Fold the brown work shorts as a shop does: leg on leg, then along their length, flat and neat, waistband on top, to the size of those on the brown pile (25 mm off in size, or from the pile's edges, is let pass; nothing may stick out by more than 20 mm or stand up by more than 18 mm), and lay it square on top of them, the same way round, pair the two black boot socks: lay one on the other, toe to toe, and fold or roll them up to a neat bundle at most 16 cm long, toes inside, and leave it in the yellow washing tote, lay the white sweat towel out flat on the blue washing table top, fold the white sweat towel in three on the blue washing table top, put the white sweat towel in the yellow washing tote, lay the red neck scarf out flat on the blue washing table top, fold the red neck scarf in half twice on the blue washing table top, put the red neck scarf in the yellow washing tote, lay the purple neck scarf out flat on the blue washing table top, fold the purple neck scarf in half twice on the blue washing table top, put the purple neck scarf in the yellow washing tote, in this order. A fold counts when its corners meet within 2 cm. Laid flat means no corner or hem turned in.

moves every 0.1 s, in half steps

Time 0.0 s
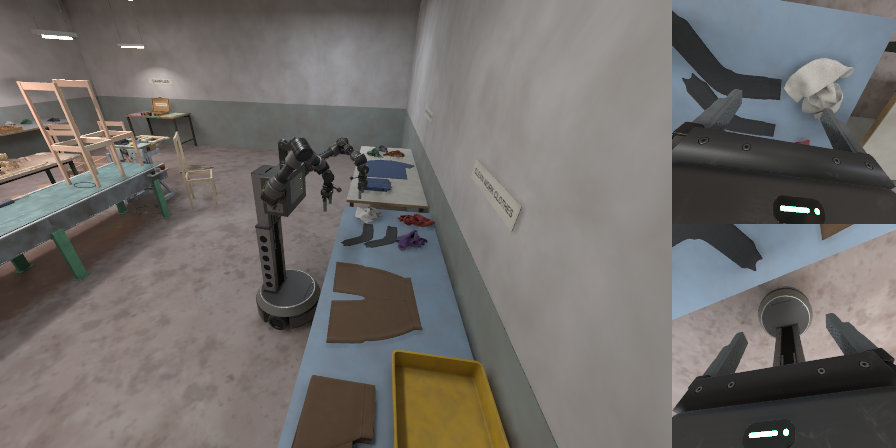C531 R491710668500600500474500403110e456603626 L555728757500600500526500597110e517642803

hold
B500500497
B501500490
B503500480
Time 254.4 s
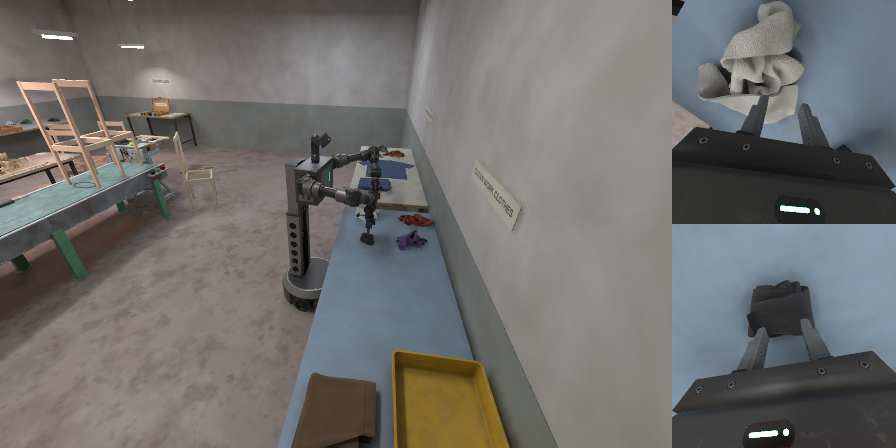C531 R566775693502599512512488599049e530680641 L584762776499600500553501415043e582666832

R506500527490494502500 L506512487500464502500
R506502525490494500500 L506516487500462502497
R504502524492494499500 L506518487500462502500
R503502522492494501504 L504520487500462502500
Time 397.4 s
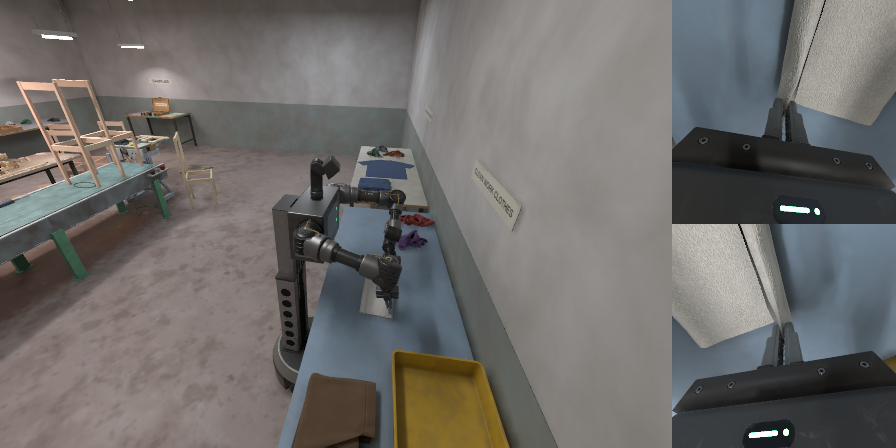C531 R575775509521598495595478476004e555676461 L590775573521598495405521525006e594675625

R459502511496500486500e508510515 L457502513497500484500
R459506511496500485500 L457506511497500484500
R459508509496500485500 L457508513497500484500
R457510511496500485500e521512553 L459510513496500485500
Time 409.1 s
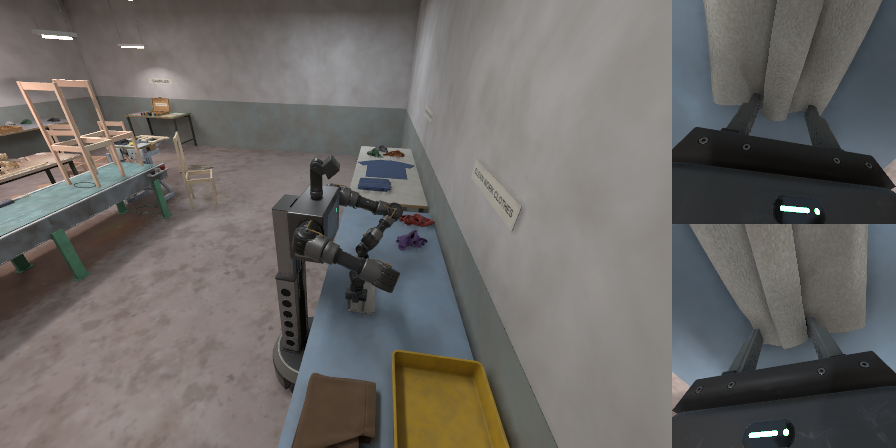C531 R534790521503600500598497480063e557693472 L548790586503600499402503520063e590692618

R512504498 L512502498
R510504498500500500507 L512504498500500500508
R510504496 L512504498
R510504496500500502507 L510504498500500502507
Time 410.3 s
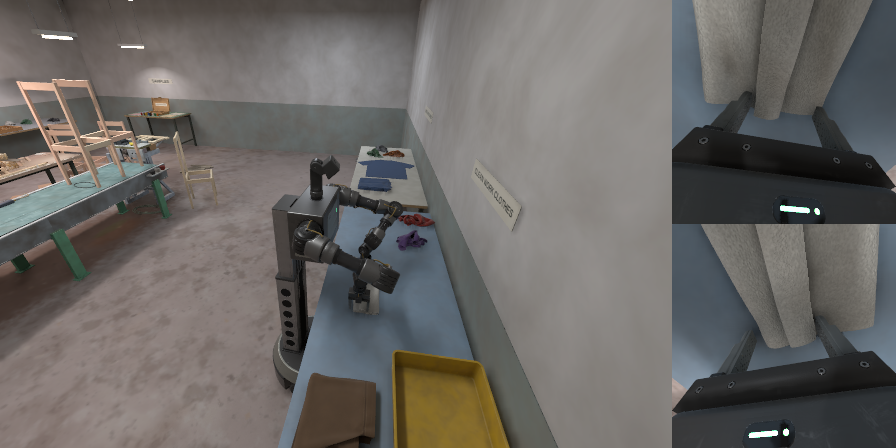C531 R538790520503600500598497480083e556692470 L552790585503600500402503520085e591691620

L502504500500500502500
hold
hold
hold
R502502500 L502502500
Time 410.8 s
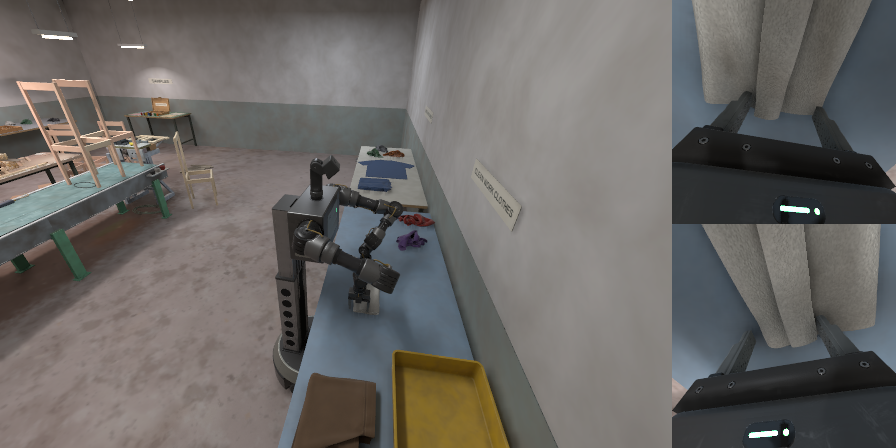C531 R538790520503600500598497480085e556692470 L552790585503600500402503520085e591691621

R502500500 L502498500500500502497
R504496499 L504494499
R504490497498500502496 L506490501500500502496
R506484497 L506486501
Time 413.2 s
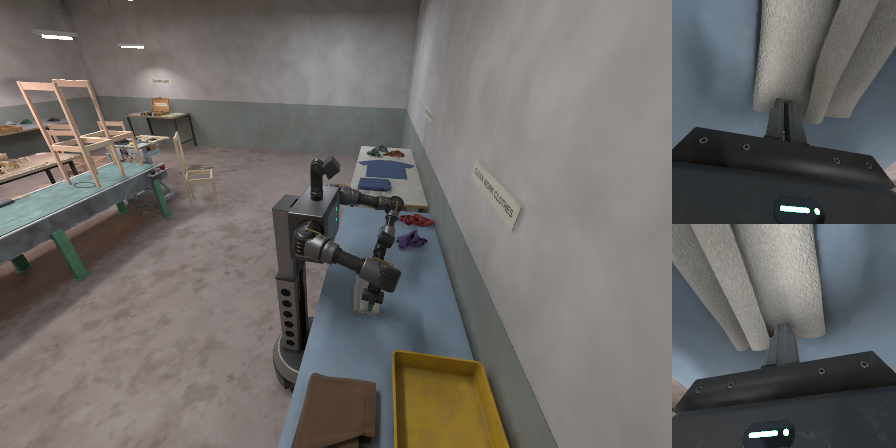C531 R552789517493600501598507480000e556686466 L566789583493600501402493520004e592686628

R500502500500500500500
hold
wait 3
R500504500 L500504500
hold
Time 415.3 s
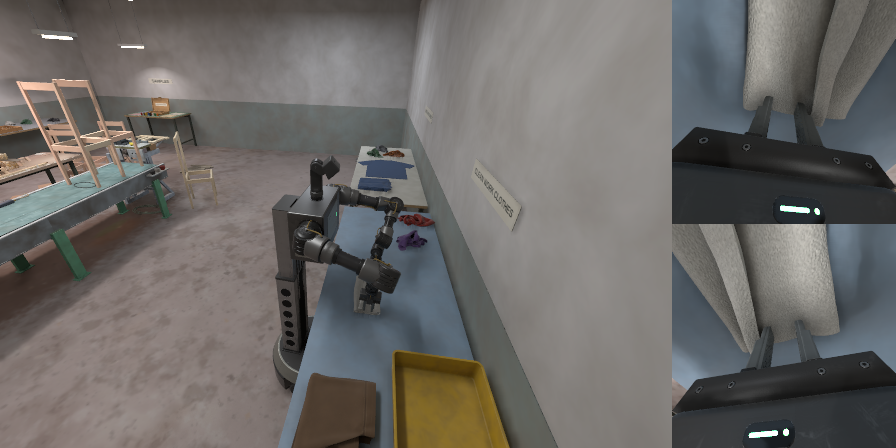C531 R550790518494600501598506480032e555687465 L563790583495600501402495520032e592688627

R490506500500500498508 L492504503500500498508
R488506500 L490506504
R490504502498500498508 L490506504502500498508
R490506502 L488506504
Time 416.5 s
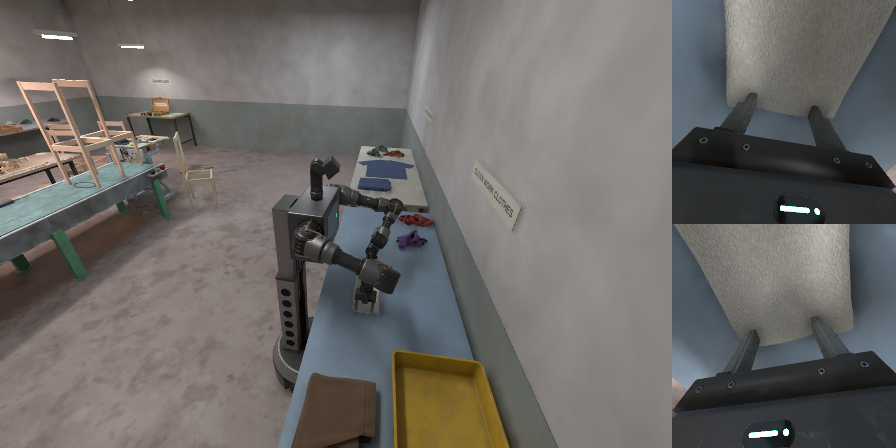C531 R545790519498600501598502480074e556689467 L558790584498600500402498520074e592689626

R492504501500500500508 L490506502502500500508
R490506502 L490506504
R492504501500500502505 L492504503500500502505
R490504502 L492506503500500502500
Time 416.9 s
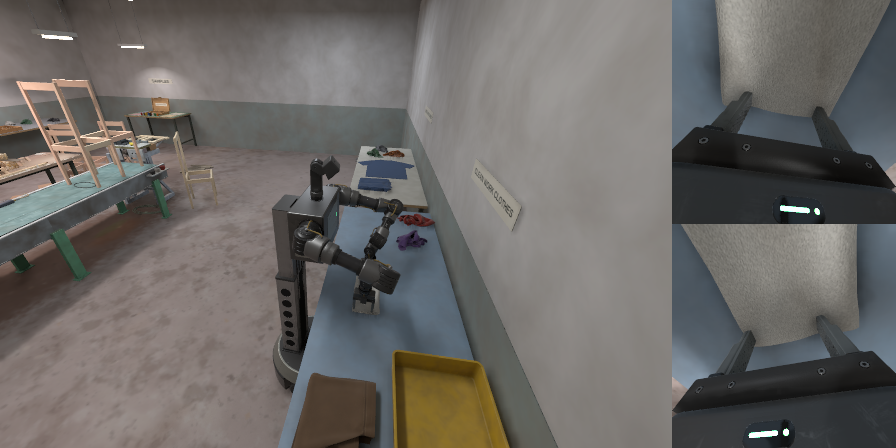C531 R543790519498600501598502480086e556689467 L556790584498600501402498520085e592690625

L494506501
hold
hold
R496502501 L496502503
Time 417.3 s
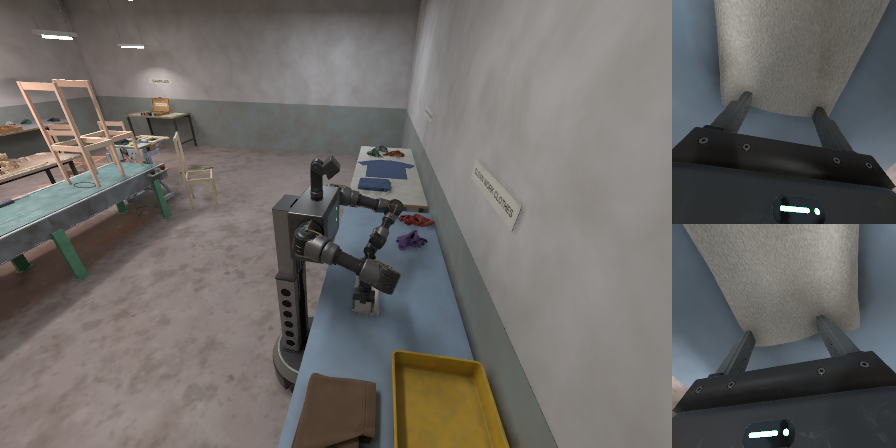C531 R543790519498600501598502480086e556689467 L556790584499600500402499520085e592690624

R496498501 L496500503
R498494500 L496496501
R498488500498500500500 L498490500
R498480500 L498480500500502502500
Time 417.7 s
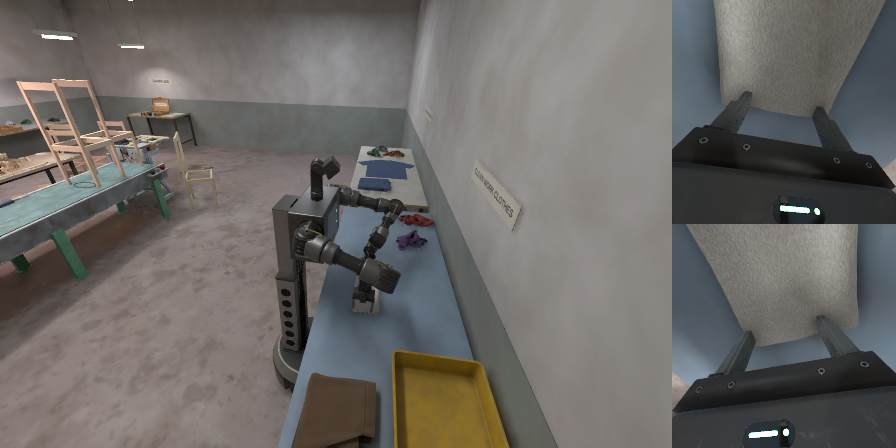C531 R542788519498600500598502480086e556688467 L556789585498600501402498520086e592689624

R500474500500500500494 L500474500500502502494
R504470499500500502500 L506470499501500504500
R512470498501500504487 L512470498501500504488
R522470497501500506500 L521470495501500504500
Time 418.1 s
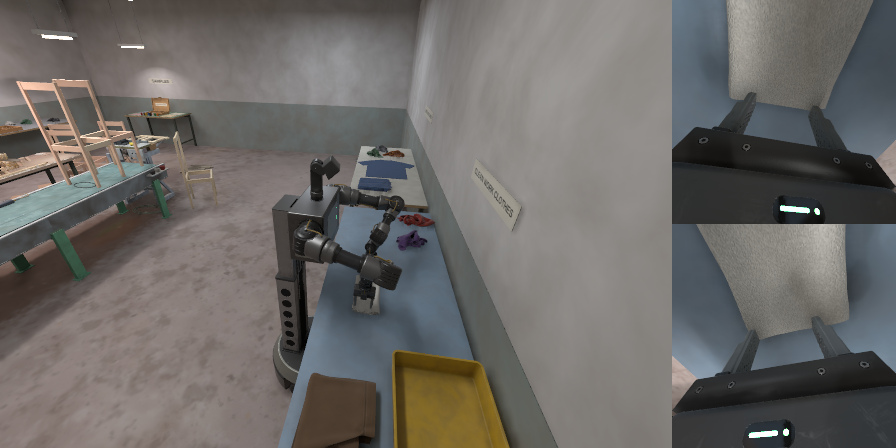C531 R543782519497600500598503480073e557683467 L557783584496600501402496521074e593684626

R530474495501500506494 L529474493501500504494
R535476492 L535476492501500504500
R537480492501500504493 L536480494501500504492
R535484492501500504500 L537484492501500504500
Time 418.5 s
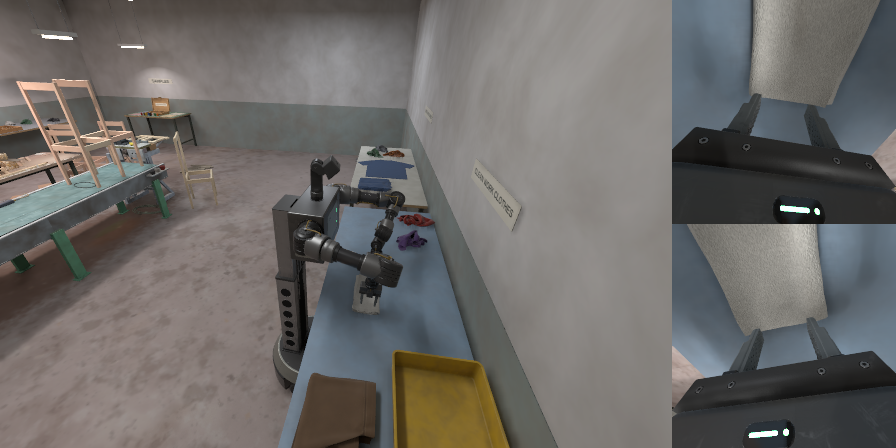C531 R550777518494600501598506480060e556678464 L564778583493600501402493521060e594678628

R533488493501500504494 L535488492501500506495
R532490495501500504500 L531490493
R528492496501500504497e502484502 L528492496501500504496
R522496497 L522496497
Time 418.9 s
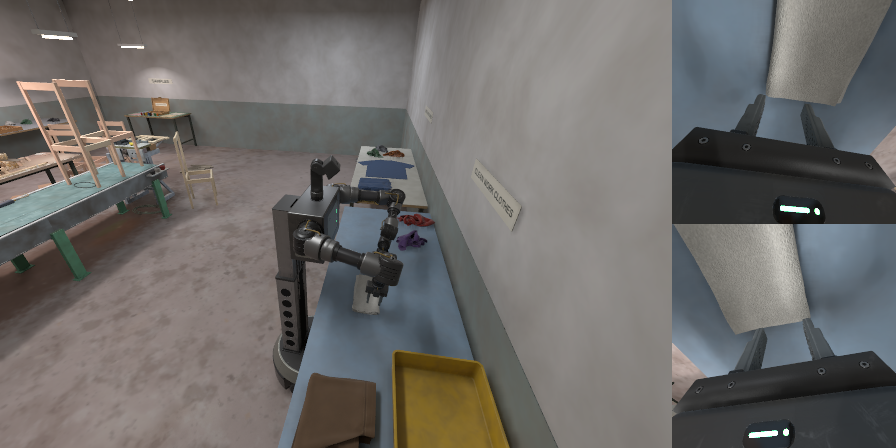C531 R557775516490600501597510480051e556675464 L570775582490599502403490521051e594675630

R517498495500500502500 L516498497
R512498498 L510498496
L506500497502500502500
R502500500
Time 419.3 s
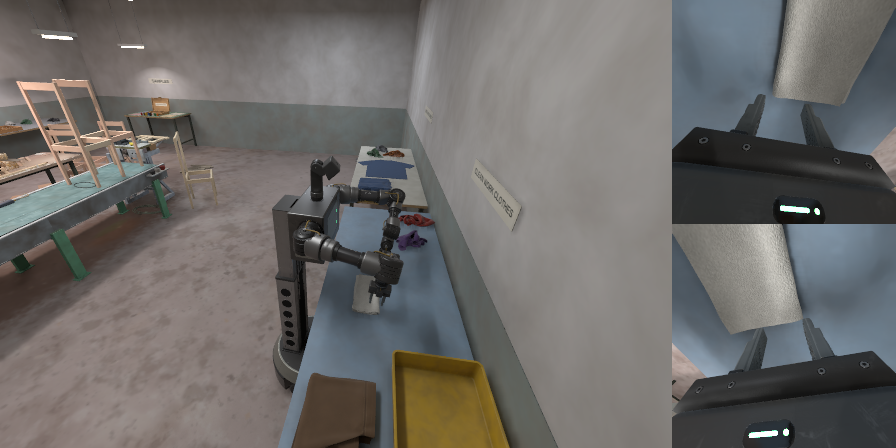C531 R559775516490599502597511480051e556674464 L573775581489599502403489521051e594675630

L502500500500500500500
hold
hold
hold
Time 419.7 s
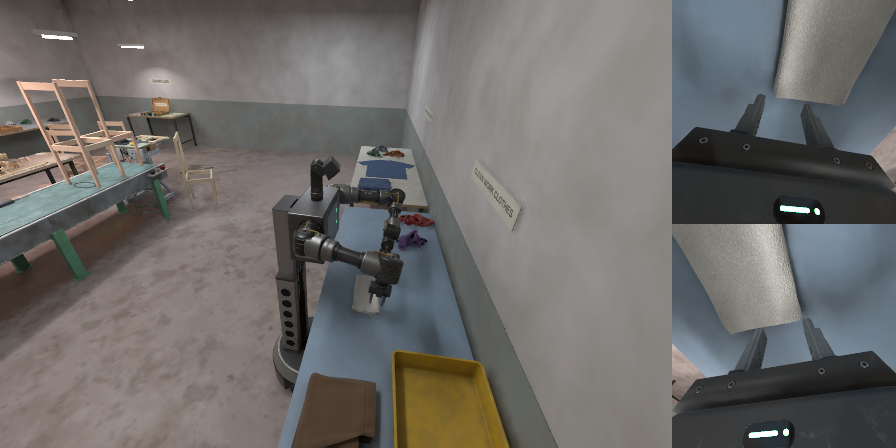C531 R560775516490599502597511480051e556674464 L573775581489599502403489521051e594675630

R498500500 L496500501
R494500503500500500497 L494500499
R491500507500500498500 L488500498500500498500
R485500510 L481500497499500496497e500494486
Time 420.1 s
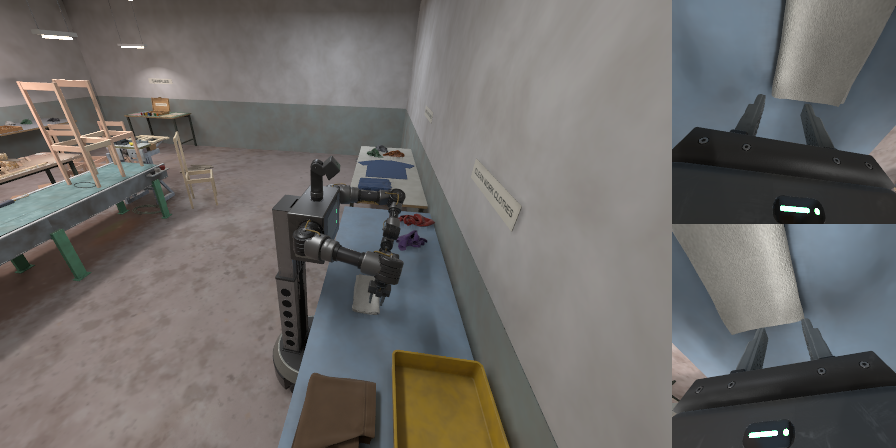C531 R559775516490599502597510480048e557674464 L572775581489599502403489521051e594675629

R480500513499498496500 L473502496499498496500e500498486
R476502516499498496500 L471500495499498496500
R471504519499498494500 L463502494499500496500
R469502521499500494500 L458502492499500494500
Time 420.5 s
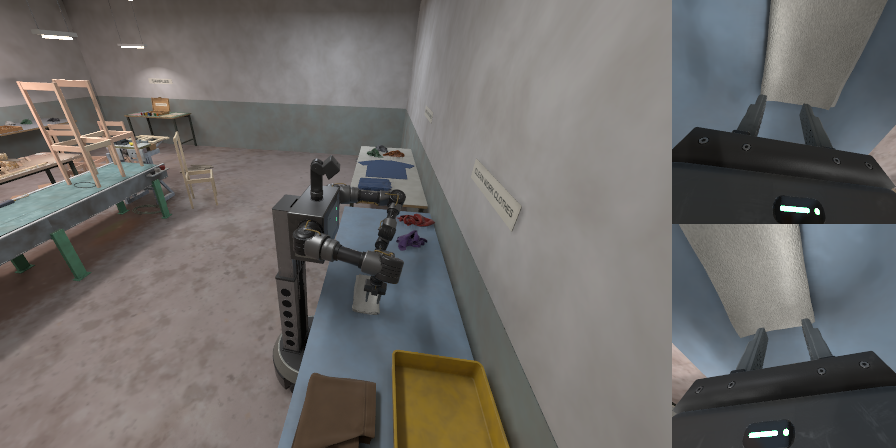C531 R554775520493600501598507481048e558675467 L566775580493600502402492520048e594675626

R465504522499500494500 L455506495499498494500
R463506522499498492497 L453506495499498492500
R462508518499498492500 L455506497499498492497
R462508518499498492500 L455508497499498492500
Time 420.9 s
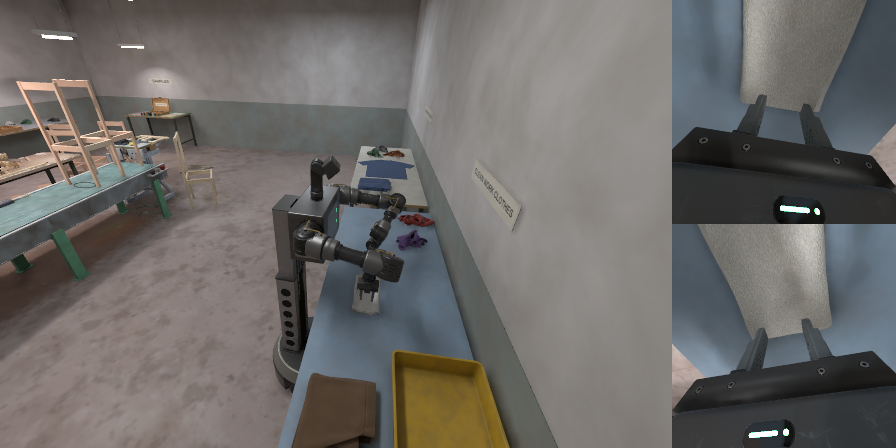C531 R546776524498600500598502482045e559678472 L556776579498600501402498519048e593679619

R460512516499498492500 L455510499499498492500
R460514516499498492500 L455512499499498492500
R459514513499498492500 L456514503499500492500
R461518510499498492497 L458518505499500492500
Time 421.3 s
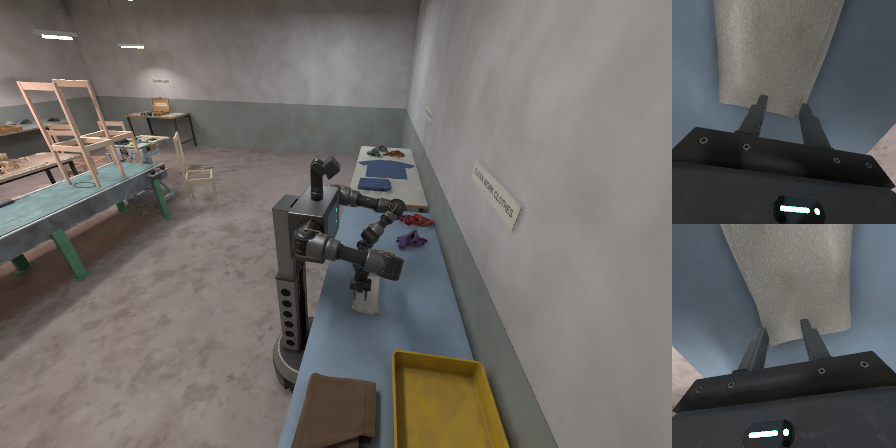C531 R538779527504600499598496483045e561683480 L547779579503600500402503518045e590683609

R463524508499500492500 L462522506499500492500
R469528507499500492500e503532546 L466528505499500492497
R478530503499500494500 L478532503499500494500
R488530500497500496500 L490532502499500496500
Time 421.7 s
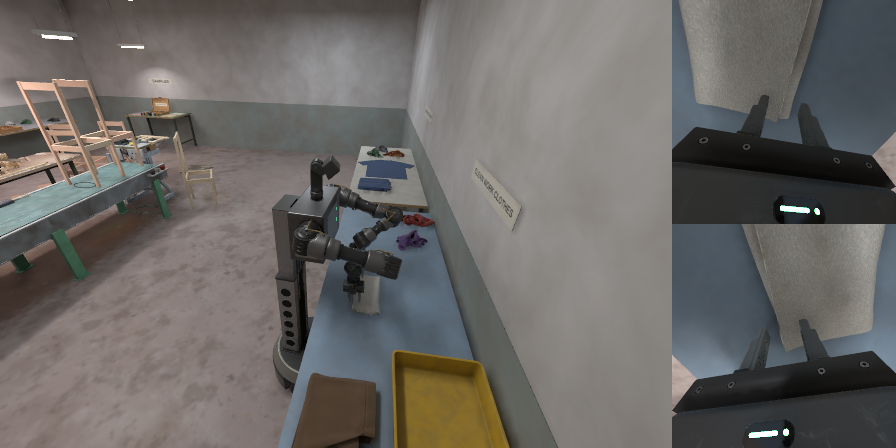C531 R532784529510600499598490483042e562690488 L540784580509600499402509517042e586691601

R496528499 L498528502
R500524500 L500522500500500498500
R502514500 L500514500
R500508500 L500508500
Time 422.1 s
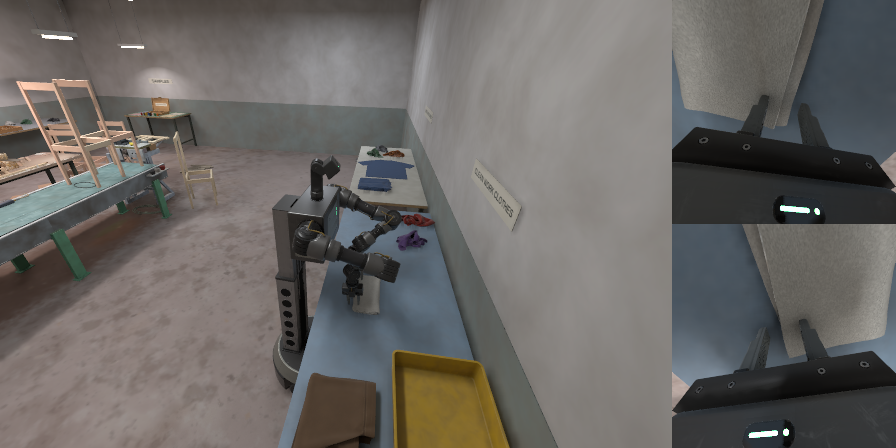C531 R532789529510599497598489483042e561694488 L540789580510599499402510517042e585695601

hold
hold
hold
R500502500 L500502500
L500504500
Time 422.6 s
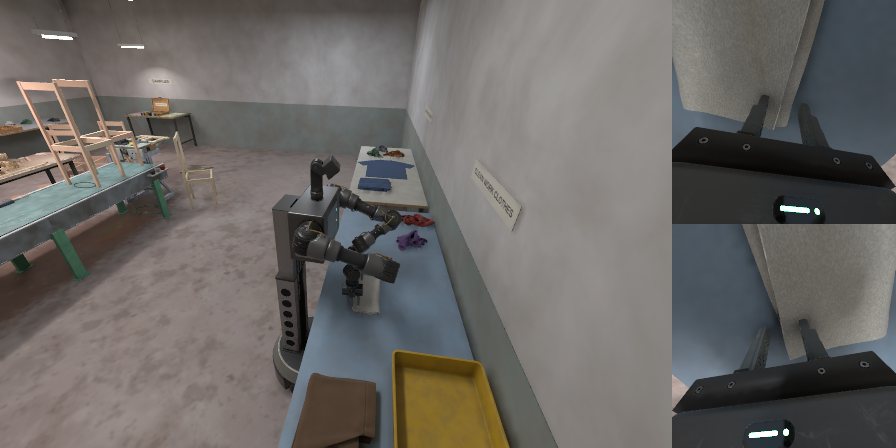C531 R532790529510599498598489483042e561695488 L540790580510599498402510517042e585696601

R500504500 L500504500
L500504500
L500504500
R500502500
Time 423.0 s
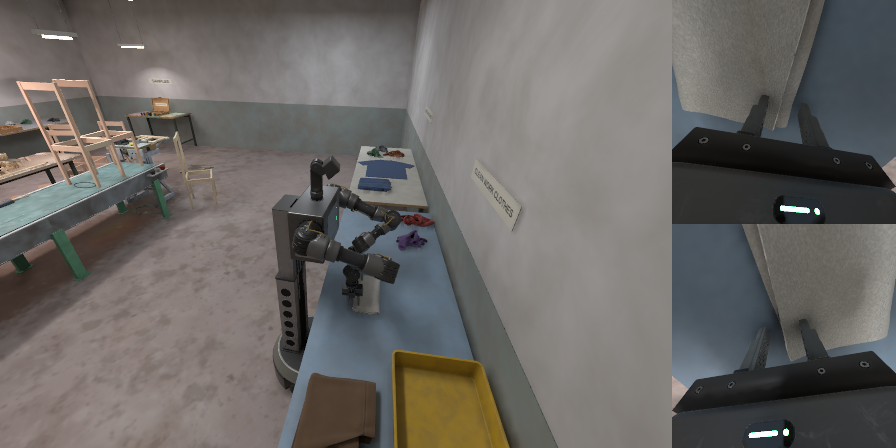C531 R532790529510599497598489483042e560695488 L540790580510599498402510517042e585696601

R500504500
hold
hold
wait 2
L500498500
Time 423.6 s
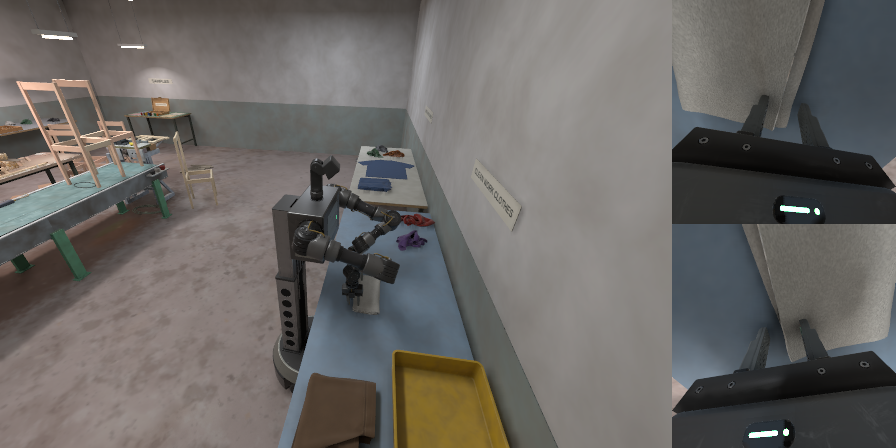C531 R532790529511599497598489483042e560696488 L540790580510599498402510517042e585696601

L500494500
L500490502500500500496
L503486504
L505484507500500502489
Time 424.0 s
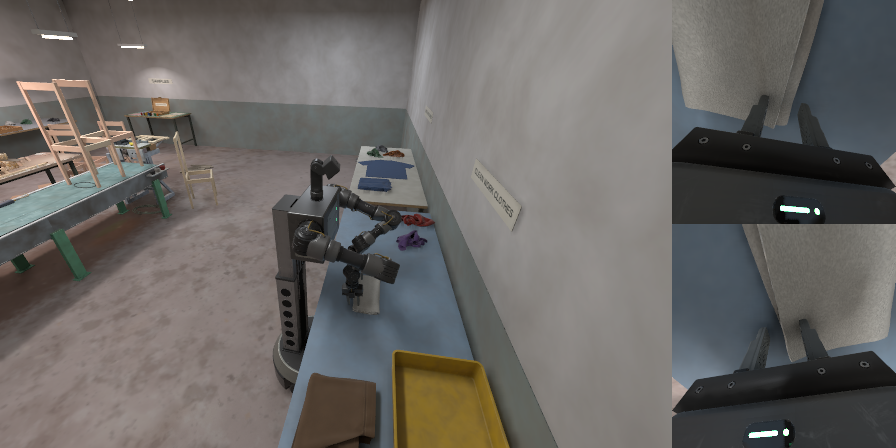C531 R532790529511599497598489483042e560696488 L540788580510599498402511517041e585695601

L510488513
L513496518500500502495
L513502516
L510506511
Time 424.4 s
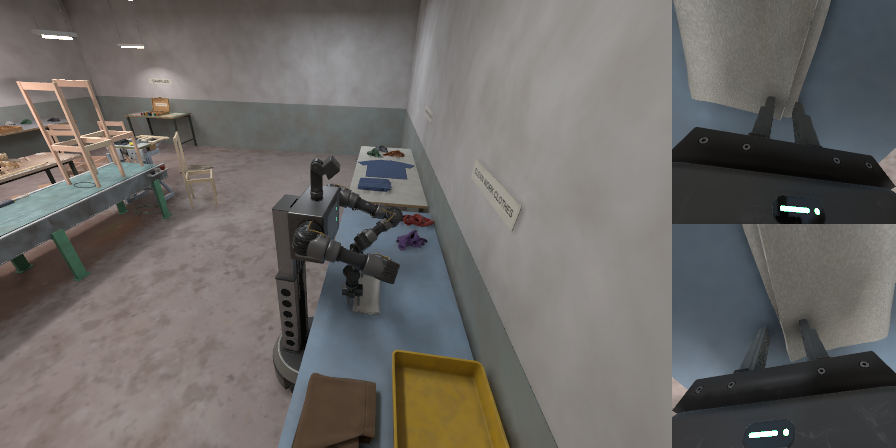C531 R532790529511599497598489483042e560696488 L543787583509600499402509517026e588693606

L505510505
L500512502
L498510500
L500506500
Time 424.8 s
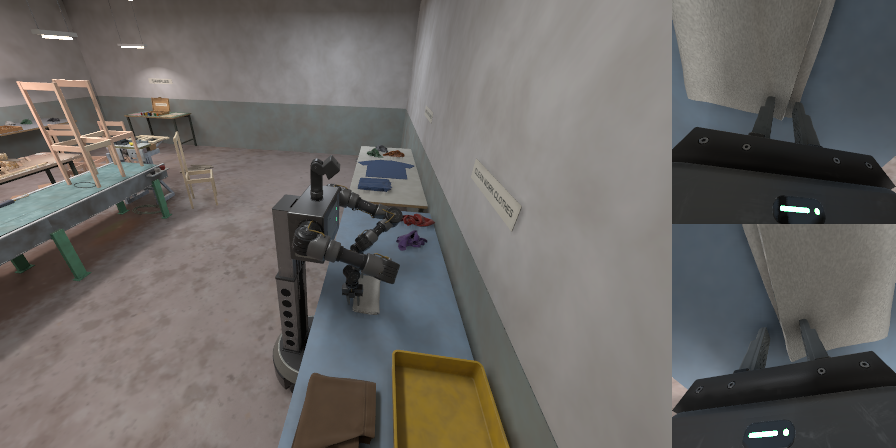C531 R532790529511599497598489483042e560696488 L543789584509600499402509517026e588695608

hold
hold
hold
L500502500500500502500
hold
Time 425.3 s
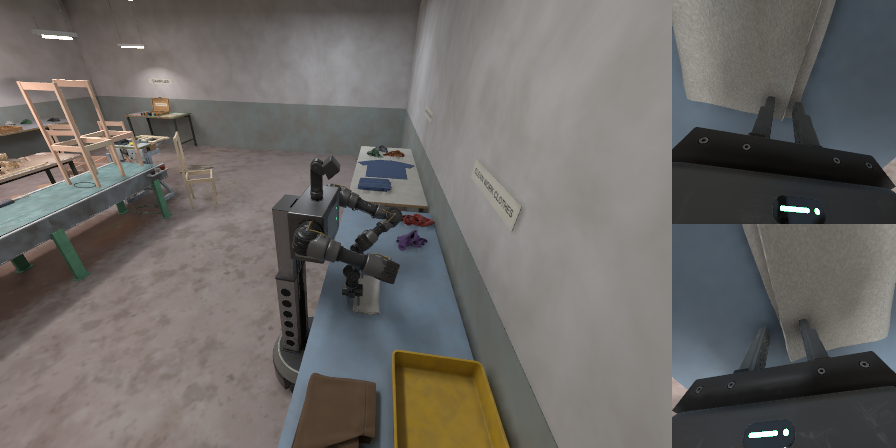C531 R532790529511599497598489483042e560696488 L543789584509600499402509517026e588695609

L500504500
hold
hold
L500502500
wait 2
L500504500500498498496
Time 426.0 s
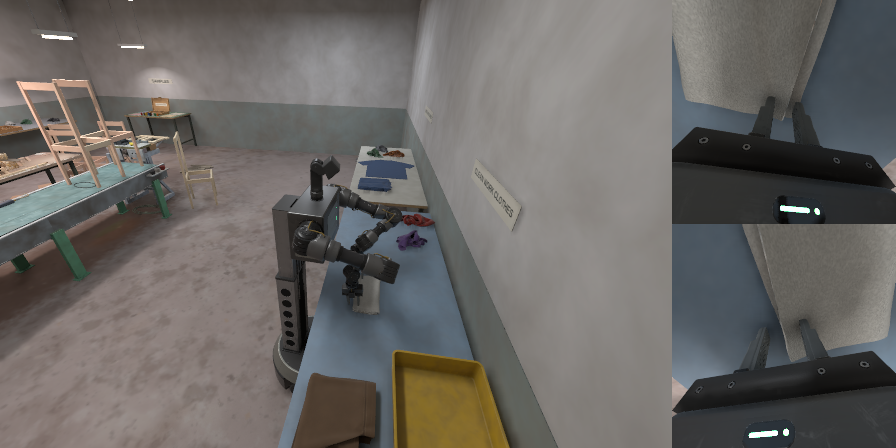C531 R532790529511599497598489483042e560696488 L543790584509600499402509517026e588696609

L498504500
L496504501500500498492
L494504501499500496500
L492504501499500496496
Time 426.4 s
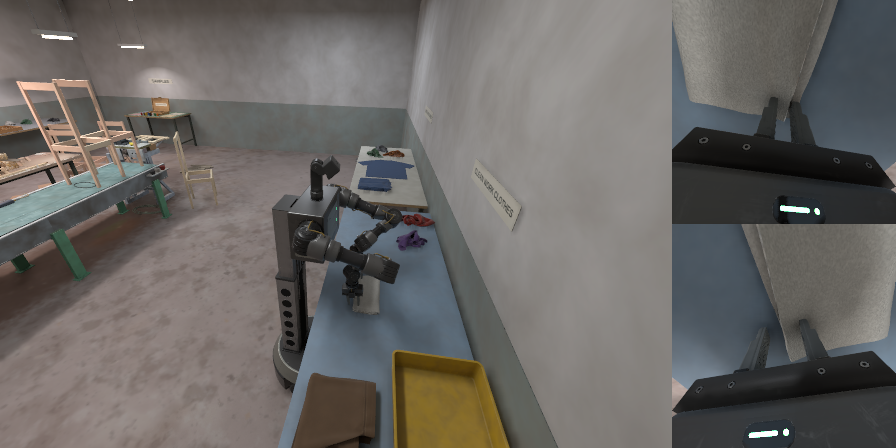C531 R532790529511599497598489483042e560696488 L543790584511599498402511517019e587696607

L492504501499500496500
L494504501
hold
L496504503
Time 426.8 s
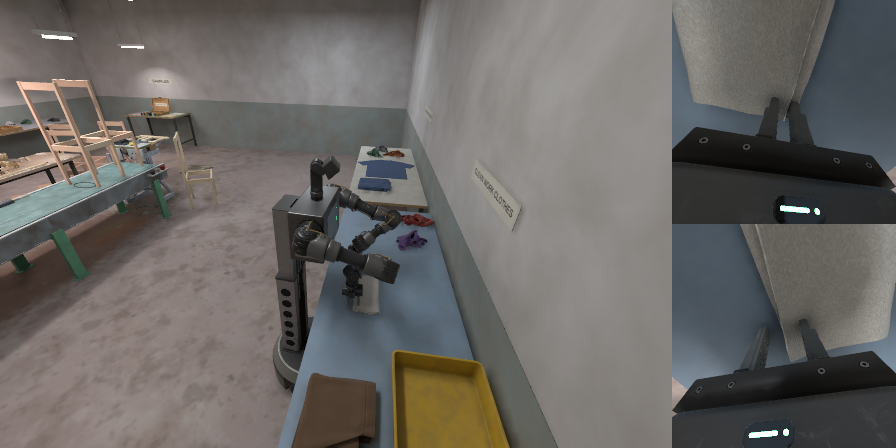C531 R532790529511599497598489483042e560696488 L542790584513599498402514517016e586697604

hold
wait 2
L498502500
L498498500
L496492501
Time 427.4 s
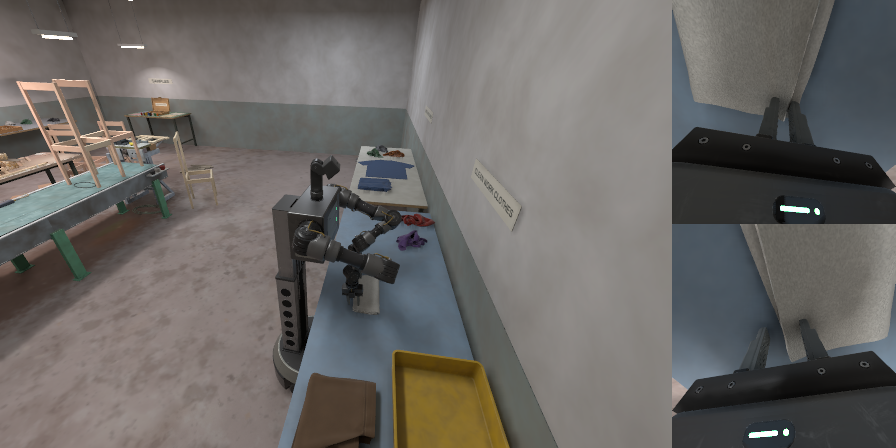C531 R532790529511599497598489483042e560696488 L542790584513599498402513516015e586697604

L496486501500500502527
L493486493501500504500
L492492485501500504500
L492504487501500504500
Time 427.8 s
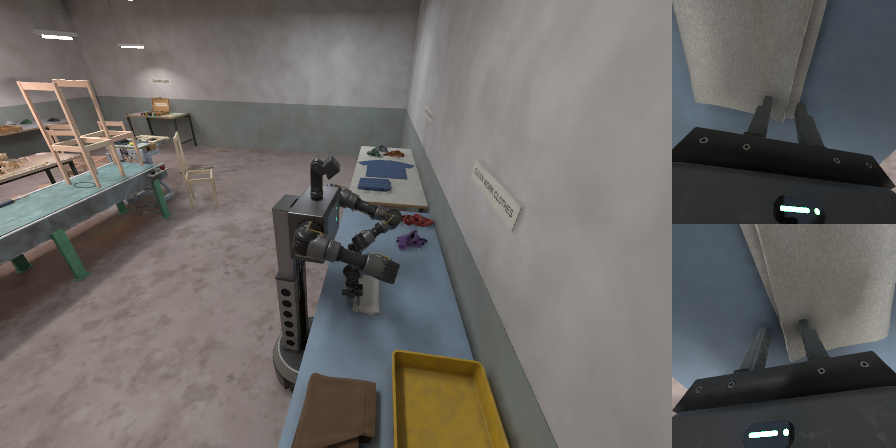C531 R532790529511599497598489483042e560696488 L541788582511599498402511517040e586695602

L497512494
L500514500
L500510502
hold
